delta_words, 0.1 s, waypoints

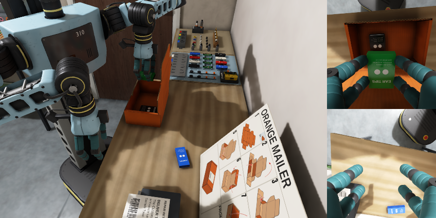R -190 463 375, -1 100 0, -6 0 100, 53, tips 19 -35 131, 19 35 131, -19 35 131, -19 -35 131. L -69 440 708, 0 100 1, 23 -1 97, 36, tips 18 26 130, 19 -27 131, -19 -26 131, -19 26 131. Base. Camera 634, 0 66 75, 100 0 0

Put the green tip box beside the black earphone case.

R right 1 open 1t500500500i500500500m500500500r500500500 L right 1 down 83 near 17 tipnear 1 ccw 3 close 15t500492498i500514496m500514496r500486496 B500500500
